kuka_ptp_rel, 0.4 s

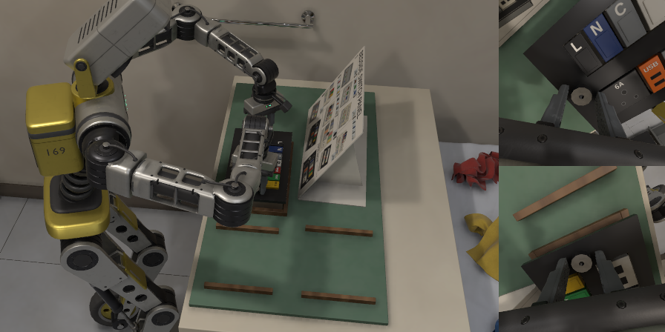R joints 84 35 -92 105 84 -86 12, 420 -115 87, 0 0 -100, -85 53 0, 38. L joints 93 26 -104 82 -85 78 -16, 505 118 87, 0 0 -100, -94 -34 0, 38. Torso joints 408. Base. Camera 99 -1337 1311, 18 72 -67, 97 -24 1

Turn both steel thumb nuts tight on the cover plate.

R: PTP_REL {A1 1.23, A2 0.07, A3 -0.36, A4 0.11, A5 1.17, A6 -0.16, A7 -47.80}
L: PTP_REL {A1 2.89, A2 -0.47, A3 -3.24, A4 0.20, A5 2.92, A6 -1.59, A7 46.53}
SET_torso({t1 -6.0})
